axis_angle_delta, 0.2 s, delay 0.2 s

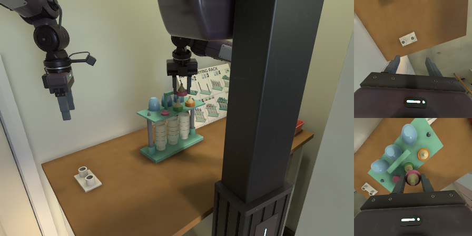R 326 -50 279, 13 -7 -99, -42 -91 1, 41. L 299 361 292, 0 0 -100, -97 26 0, 69. Base. Camera -421 394 556, 79 -45 -41, -50 -87 -1

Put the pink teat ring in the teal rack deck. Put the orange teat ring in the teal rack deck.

right position: -0.2 6.0 -1.1; rotation: 0.98 -0.21 -0.04 0.5; gripper: 3.1
left position: 0.0 0.0 0.0
base: 0.0 0.0 0.0
